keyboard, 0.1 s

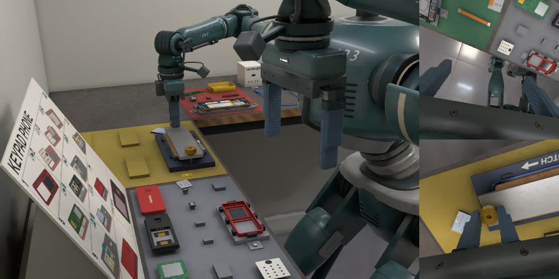R -107 422 1220, 1 100 0, 21 0 -98, 25. L 105 227 563, 0 100 0, -42 0 91, 110. Base. Camera 475, -1 37 93, 100 3 0

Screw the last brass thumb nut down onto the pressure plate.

R> e12 x8
